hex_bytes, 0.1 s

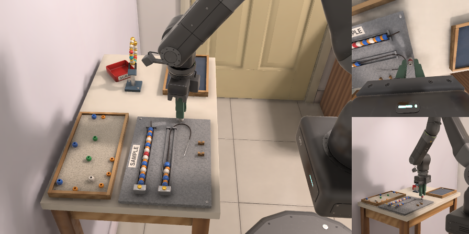R 12 600 713, 0 100 -1, 22 1 98, 18. Base. Camera 637, 0 66 75, 100 0 0

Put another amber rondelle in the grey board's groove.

80180378D800800800BF5800800800
